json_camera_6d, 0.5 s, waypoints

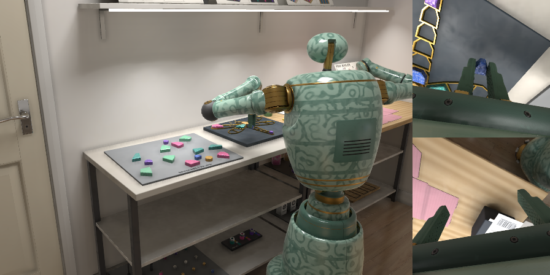R 825 -172 2009, -1 94 33, -25 32 -92, 110. L 234 -64 1916, -1 95 32, -61 25 -75, 19. Base. Camera 638, 0 -95 -32
{"right": {"position": [0.825, -0.172, 2.009], "rotation": [0.969, 0.085, -0.231, -0.246, 0.316, -0.916], "gripper": 0.110}, "left": {"position": [0.234, -0.064, 1.916], "rotation": [0.790, 0.204, -0.578, -0.613, 0.248, -0.750], "gripper": 0.019}, "base": [0.000, 0.000, 0.000]}

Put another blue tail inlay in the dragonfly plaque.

{"right": {"position": [0.825, -0.172, 2.009], "rotation": [0.969, 0.087, -0.230, -0.246, 0.315, -0.917], "gripper": 0.110}, "left": {"position": [0.322, -0.068, 1.959], "rotation": [0.640, 0.246, -0.728, -0.768, 0.203, -0.607], "gripper": 0.016}, "base": [0.000, 0.000, 0.000]}
